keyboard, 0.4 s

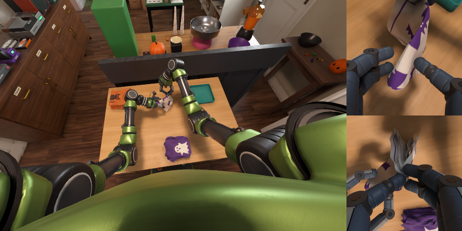R -42 692 517, 6 99 -9, 100 -5 4, 0, tips 0 -6 142, 12 7 145, -12 6 145. L -91 745 474, 53 69 49, 71 -5 -70, 26, tips 0 22 145, 12 -22 146, -12 -21 146. Base. Camera 862, 0 90 44, 100 0 0

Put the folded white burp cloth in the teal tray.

L> x26 thumb 0 -16 -6 index 0 13 -4 middle 0 13 -4
